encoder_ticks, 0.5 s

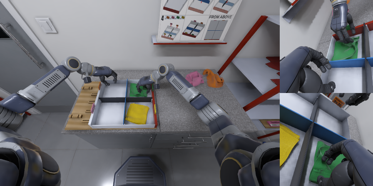R joints 21 57 -62 65 73 -69 -44, 563 -27 70, 0 0 -100, 27 96 0, 33, tips 15 23 124, 24 71 126, 7 71 125, -10 41 66, -21 39 59. L joints 54 76 -85 80 105 -54 -42, 567 183 158, 9 -15 -98, -53 83 -18, 28, tips 15 -25 124, 24 -68 125, 6 -69 125, -10 -41 66, -21 -39 59. Torso joints 650. Base. Head 0 52. Camera 110 1 634, 61 0 -79, 0 -100 0
2287,2692,1343,2790,2879,1258,1544,33,15,23,124,24,71,126,7,71,125,-10,41,66,-21,39,59,2667,2911,1082,2959,3238,1434,1571,28,15,-25,124,24,-68,125,6,-69,125,-10,-41,66,-21,-39,59,650,0,0,2048,2048,2640

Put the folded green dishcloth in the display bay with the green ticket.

2285,2687,1345,2781,2883,1260,1528,34,15,23,124,24,71,126,7,70,125,-10,41,65,-21,39,59,2668,2909,1089,2950,3248,1419,1550,29,15,-25,124,24,-68,125,6,-69,125,-10,-41,66,-21,-39,59,650,0,0,2048,2047,2640
